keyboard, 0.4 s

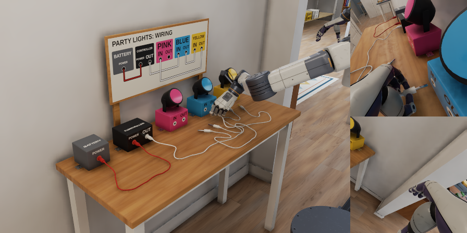R 847 408 1854, 0 100 0, -74 0 67, 96, tips 15 -12 123, 21 106 124, 4 106 125, -13 107 122, -28 104 102. L 199 694 1489, -26 93 26, 65 -3 76, 2, tips 18 -34 106, 19 -58 107, 7 -45 62, -10 -43 56, -22 -42 50. Base. Camera 1519, 0 43 90, 100 -1 0

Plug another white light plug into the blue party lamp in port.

L> a11 w11 q1 x2
